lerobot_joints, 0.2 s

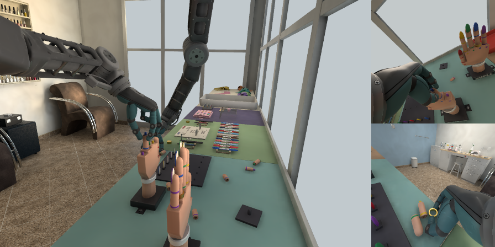R joints 20 22 -57 27 115 -56 -98, 302 -229 -4, -40 19 -90, 42 91 0, 12, tips 19 27 106, 18 64 107, 6 44 74, -10 40 66. L joints -31 22 -50 120 29 -77 -82, 6 -14 218, -5 -3 -100, 64 77 -6, 12, tips 14 -33 124, 25 -58 126, 6 -61 126, -10 -43 56. Torso joints 676. Camera -503 283 425, 72 -63 -28, -66 -75 2
{"right_j1.pos": 20.0, "right_j2.pos": 21.8, "right_j3.pos": -56.6, "right_j4.pos": 26.9, "right_j5.pos": 115.4, "right_j6.pos": -55.7, "right_j7.pos": -97.6, "right_grip.pos": 12, "right_thumb_x.pos": 18.6, "right_thumb_y.pos": 27.3, "right_thumb_z.pos": 106.0, "right_index_x.pos": 17.6, "right_index_y.pos": 64.1, "right_index_z.pos": 107.2, "right_middle_x.pos": 6.3, "right_middle_y.pos": 43.5, "right_middle_z.pos": 74.2, "right_ring_x.pos": -10.0, "right_ring_y.pos": 40.3, "right_ring_z.pos": 66.2, "left_j1.pos": -31.4, "left_j2.pos": 21.7, "left_j3.pos": -50.4, "left_j4.pos": 119.8, "left_j5.pos": 28.6, "left_j6.pos": -77.2, "left_j7.pos": -82.3, "left_grip.pos": 12, "left_thumb_x.pos": 13.8, "left_thumb_y.pos": -33.0, "left_thumb_z.pos": 123.9, "left_index_x.pos": 24.7, "left_index_y.pos": -58.1, "left_index_z.pos": 125.7, "left_middle_x.pos": 5.9, "left_middle_y.pos": -61.1, "left_middle_z.pos": 125.7, "left_ring_x.pos": -10.2, "left_ring_y.pos": -43.2, "left_ring_z.pos": 55.8, "t1.pos": 675.7}

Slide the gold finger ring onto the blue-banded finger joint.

{"right_j1.pos": 19.9, "right_j2.pos": 21.4, "right_j3.pos": -56.5, "right_j4.pos": 26.3, "right_j5.pos": 115.4, "right_j6.pos": -55.7, "right_j7.pos": -98.1, "right_grip.pos": 8, "right_thumb_x.pos": 17.6, "right_thumb_y.pos": 29.7, "right_thumb_z.pos": 106.6, "right_index_x.pos": 18.6, "right_index_y.pos": 60.3, "right_index_z.pos": 107.7, "right_middle_x.pos": 6.3, "right_middle_y.pos": 43.6, "right_middle_z.pos": 74.3, "right_ring_x.pos": -9.9, "right_ring_y.pos": 40.3, "right_ring_z.pos": 66.3, "left_j1.pos": -31.1, "left_j2.pos": 23.3, "left_j3.pos": -49.7, "left_j4.pos": 122.6, "left_j5.pos": 32.4, "left_j6.pos": -78.6, "left_j7.pos": -83.6, "left_grip.pos": 31, "left_thumb_x.pos": 14.9, "left_thumb_y.pos": -23.6, "left_thumb_z.pos": 123.9, "left_index_x.pos": 24.2, "left_index_y.pos": -69.7, "left_index_z.pos": 124.7, "left_middle_x.pos": 6.0, "left_middle_y.pos": -70.1, "left_middle_z.pos": 124.7, "left_ring_x.pos": -10.3, "left_ring_y.pos": -41.7, "left_ring_z.pos": 60.3, "t1.pos": 675.3}
